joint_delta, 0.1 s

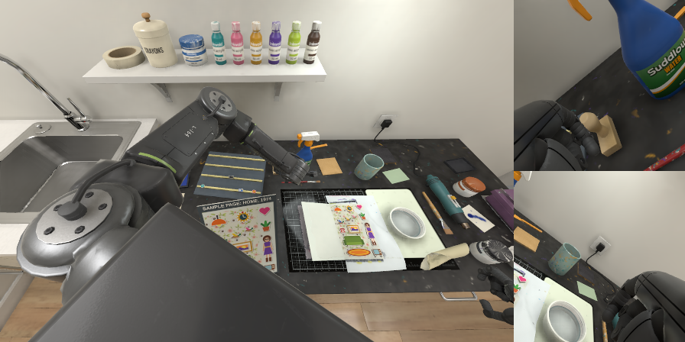R joints -50 52 41 130 70 -40 -9, 379 -379 234, 28 9 -96, 91 28 30, 22, tips 14 15 90, 14 63 92, 6 37 62, -8 34 55, -18 33 50. L joints 82 24 -125 93 44 -74 132, 525 152 83, 0 0 -100, -75 -66 0, 14, tips 14 -21 91, 14 -58 91, 5 -36 62, -9 -33 55, -18 -33 50. Torso joints 796. Base. Head 31 54. Camera 115 36 696, 49 30 -81, 52 -85 0

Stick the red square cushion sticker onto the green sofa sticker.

R499500502500501499500501t500500500i500500500m500500500r500500500l500500500 L520598442631395527506501t500500500i501500500m500500500r500500500l500500500 B500500500 E500500
